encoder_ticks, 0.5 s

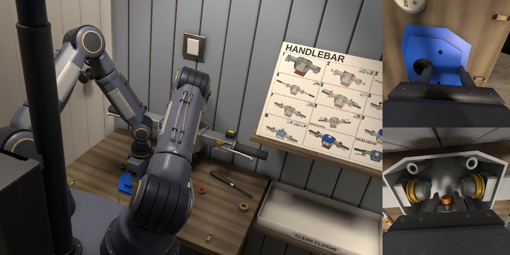R joints -22 71 -5 45 -12 75 24, 611 -3 133, -8 0 -100, 0 -100 0, 36. L joints -16 56 5 107 -47 32 -28, 408 45 26, 0 1 -100, -100 1 0, 61. Torso joints 561. Base. Camera -473 -458 850, 81 31 -50, 40 -91 9
1802,2853,1986,2564,1907,2903,2327,36,1862,2689,2103,3271,1511,2418,1735,61,561,0,0,2048

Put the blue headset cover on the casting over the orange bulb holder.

1794,2834,1986,2537,1909,2949,2324,36,1862,2645,2121,3286,1528,2445,1724,51,561,0,0,2048
